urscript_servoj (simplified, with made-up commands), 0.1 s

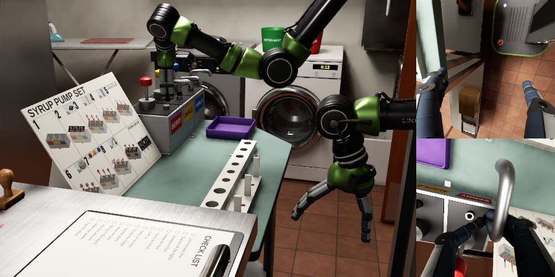R joints -10 28 89 -42 -107 -113, 624 -196 995, 0 0 -100, -28 96 0, 3, tips 0 -9 142, 12 10 145, -12 12 146. L joints -4 -53 138 1 -110 2, 130 219 846, 25 0 -97, -97 3 -25, 126, tips 0 75 145, 12 -74 147, -12 -74 147. Torso joints 661. Base. Camera 181 1076 1340, 23 -91 -34, -97 -24 -1
right: servoj([-0.1735, 0.4971, 1.5609, -0.7328, -1.8759, -1.9721])
right: rq_move(249)
right: set_thumb([0.000, -0.009, 0.142])
right: set_index([0.012, 0.010, 0.145])
right: set_middle([-0.012, 0.012, 0.146])
left: servoj([-0.0640, -0.9236, 2.4080, 0.0112, -1.9263, 0.0404])
left: rq_move(0)
left: set_thumb([0.000, 0.075, 0.145])
left: set_index([0.012, -0.074, 0.147])
left: set_middle([-0.012, -0.074, 0.147])
set_torso([0.661])
set_base([0.000, 0.000, 0.0000])

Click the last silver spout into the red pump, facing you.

right: servoj([-0.1001, 0.5739, 1.4484, -0.7486, -1.9164, -1.8648])
right: rq_move(255)
right: set_thumb([0.000, 0.025, 0.118])
right: set_index([0.012, -0.023, 0.124])
right: set_middle([-0.012, -0.024, 0.122])
